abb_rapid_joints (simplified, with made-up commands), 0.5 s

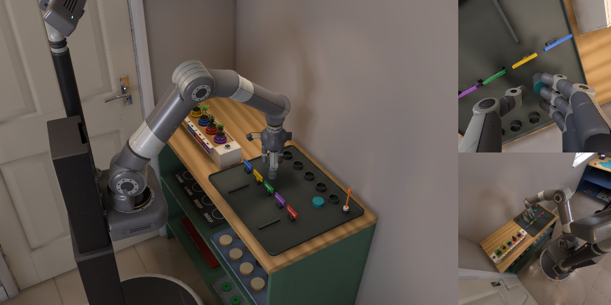R joints 14 30 25 102 -27 56 -67, 616 77 92, 5 6 -100, 36 93 8, 22, tips 0 -25 176, 30 20 178, 0 21 178, -30 22 178. Torso joints 741. Base. Camera -47 -1231 1309, 27 73 -62, 94 -35 0
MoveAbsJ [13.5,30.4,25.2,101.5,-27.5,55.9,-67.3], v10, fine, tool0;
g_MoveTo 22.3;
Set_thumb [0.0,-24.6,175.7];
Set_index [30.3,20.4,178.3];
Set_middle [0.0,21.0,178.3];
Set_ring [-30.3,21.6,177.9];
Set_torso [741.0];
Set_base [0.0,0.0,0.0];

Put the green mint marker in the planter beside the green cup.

MoveAbsJ [14.8,24.7,21.6,109.4,-20.1,46.7,-49.5], v80, fine, tool0;
g_MoveTo 19.3;
Set_thumb [0.0,-22.2,176.1];
Set_index [30.3,20.1,178.0];
Set_middle [0.0,20.7,178.0];
Set_ring [-30.3,20.2,178.6];
